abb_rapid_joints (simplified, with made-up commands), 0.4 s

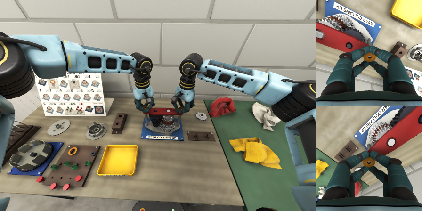R joints 98 36 -91 95 -83 93 -167, 493 -133 181, 0 0 -100, 70 71 0, 0, tips 20 -7 129, 19 8 131, -19 5 130, -19 -7 130. L joints 125 10 -129 81 -48 70 160, 507 47 181, 0 1 -100, -32 95 1, 0, tips 19 6 129, 19 -4 130, -19 -6 129, -19 6 130. Torso joints 719. Base. Head -2 45. Camera 137 -4 562, 71 -3 -70, -4 -100 0
T_ROB_R: MoveAbsJ [98.3,36.4,-90.9,94.6,-83.1,93.2,-167.2], v10, fine, tool0;
T_ROB_R: g_MoveTo 0.0;
T_ROB_R: Set_thumb [19.5,-7.2,129.4];
T_ROB_R: Set_index [18.6,8.5,130.6];
T_ROB_R: Set_middle [-18.6,4.7,129.6];
T_ROB_R: Set_ring [-18.6,-7.5,129.6];
T_ROB_L: MoveAbsJ [125.4,9.7,-129.2,81.3,-47.9,69.8,159.8], v10, fine, tool0;
T_ROB_L: g_MoveTo 0.0;
T_ROB_L: Set_thumb [19.4,5.6,129.1];
T_ROB_L: Set_index [18.6,-4.4,130.4];
T_ROB_L: Set_middle [-18.6,-5.6,129.2];
T_ROB_L: Set_ring [-18.6,6.4,130.1];
Set_torso [719.1];
Set_base [0.0,0.0,0.0];
Set_head [-2.2,44.6];

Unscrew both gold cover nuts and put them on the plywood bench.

T_ROB_R: MoveAbsJ [99.2,36.5,-90.8,94.6,-82.4,93.8,-161.2], v10, fine, tool0;
T_ROB_R: Set_thumb [18.4,-9.4,129.6];
T_ROB_R: Set_index [18.6,5.7,128.7];
T_ROB_R: Set_middle [-18.6,5.0,128.7];
T_ROB_R: Set_ring [-18.6,-6.8,128.7];
T_ROB_L: MoveAbsJ [125.6,10.3,-128.0,81.4,-48.7,70.9,154.4], v20, fine, tool0;
T_ROB_L: Set_thumb [18.4,8.2,129.4];
T_ROB_L: Set_index [18.6,-4.3,128.6];
T_ROB_L: Set_middle [-18.6,-6.0,128.5];
T_ROB_L: Set_ring [-18.6,4.9,128.4];
Set_base [0.0,-0.1,0.0];
